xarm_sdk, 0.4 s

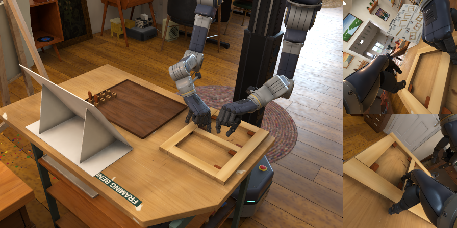R 466 35 16, 9 -1 -100, 0 100 -1, 67, tips 15 -9 124, 15 102 125, 6 43 73, -10 40 64, -21 39 58. L 545 190 111, 52 0 -85, -66 64 -40, 12, tips 15 -28 124, 15 -66 125, 7 -43 74, -10 -40 66, -22 -38 59. Base. Camera 1356 579 778, -65 -50 -56, -63 78 3
right.set_servo_cartesian([465.9, 34.9, 16.0, -179.5, 5.0, -179.7])
right.set_gripper_position(590)
right.move_thumb(15.0, -8.9, 123.8)
right.move_index(14.7, 102.0, 124.9)
right.move_middle(6.5, 43.4, 73.4)
right.move_ring(-9.5, 40.1, 63.6)
right.move_little(-21.3, 38.8, 58.3)
left.set_servo_cartesian([544.8, 190.0, 111.4, -154.8, 19.2, -125.4])
left.set_gripper_position(104)
left.move_thumb(14.7, -27.7, 124.1)
left.move_index(14.9, -65.5, 125.4)
left.move_middle(6.6, -43.4, 73.9)
left.move_ring(-10.0, -40.1, 65.9)
left.move_little(-21.6, -38.5, 59.0)
base.move(0.0, 0.0, 0.0)

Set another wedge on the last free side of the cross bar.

right.set_servo_cartesian([466.3, 35.9, 22.4, -179.5, 5.0, -179.7])
right.set_gripper_position(589)
right.move_thumb(15.1, -8.8, 123.9)
right.move_index(14.7, 103.0, 124.9)
right.move_middle(6.5, 43.4, 74.3)
right.move_ring(-9.5, 40.2, 65.6)
right.move_little(-21.1, 38.8, 59.1)
left.set_servo_cartesian([544.9, 190.0, 111.4, -154.8, 19.2, -125.4])
left.set_gripper_position(101)
left.move_thumb(15.4, -28.1, 124.1)
left.move_index(14.5, -65.3, 125.3)
left.move_middle(6.5, -43.4, 74.1)
left.move_ring(-10.0, -40.1, 66.1)
left.move_little(-21.0, -38.6, 58.2)
base.move(-0.3, -0.3, 0.0)
